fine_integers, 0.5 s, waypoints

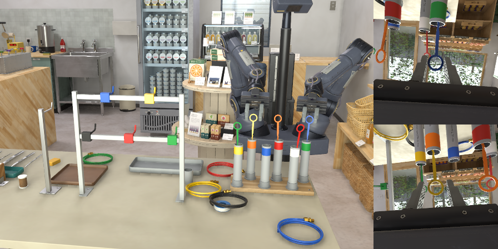R 617 -169 253, 86 -7 -51, 8 100 0, 40. L 618 38 252, 91 -20 -37, 20 98 -2, 29. Base. Camera 2090 -231 632, -95 -13 -27, -13 99 0
61676,-16921,25289,853,21074,-477,3984,61788,3768,25217,1894,19481,-1532,2947,0,0,0

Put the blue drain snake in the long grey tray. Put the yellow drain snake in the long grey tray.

61529,-16956,27050,851,21076,-475,2201,61810,3788,25216,1882,19406,-1542,2174,-6,15,3
